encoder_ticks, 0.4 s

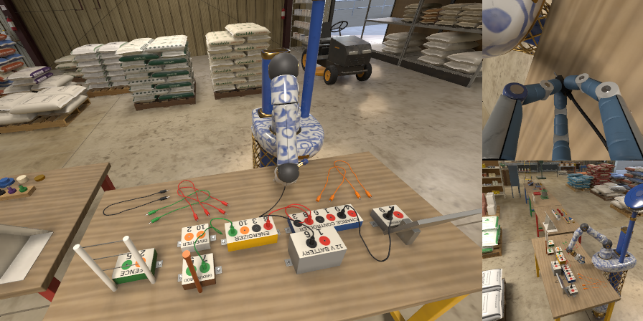R joints 25 49 9 109 -7 68 0, 300 -76 73, -69 21 -70, 69 -10 -71, 8, tips 0 -10 143, 13 4 145, -12 3 145. Torso joints 581. Base. Camera 1001 -339 714, -80 9 -60, 15 99 -6
2329,2611,2151,3290,1974,2823,2046,8,0,-10,143,13,4,145,-12,3,145,581,0,0,2048

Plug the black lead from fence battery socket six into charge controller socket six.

2424,2433,2268,3414,2029,2562,1858,0,0,-10,144,2,2,140,-1,2,139,581,0,0,2048
